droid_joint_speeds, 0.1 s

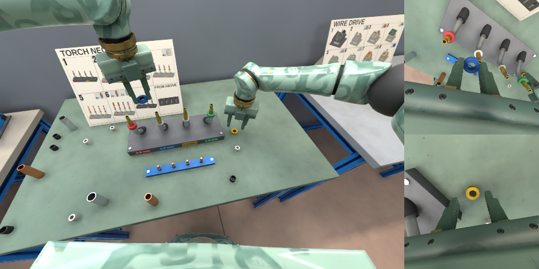R joints 100 24 -110 82 -111 83 -134, 550 -128 48, 1 1 -100, -21 -98 -1, 47. L joints 122 39 -103 103 140 -106 126, 489 182 236, 0 1 -100, 53 -85 -1, 27. Torso joints 281. Base. Camera 163 2 507, 59 1 -81, 2 -100 0

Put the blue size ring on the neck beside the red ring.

[0.00, 0.00, 0.00, 0.00, 0.00, 0.00, 0.00, 0.57, 0.04, -0.19, -0.02, -0.08, 0.05, 0.08, 0.25, 0.99, 0.000, 0.000, 0.000, 0.00]
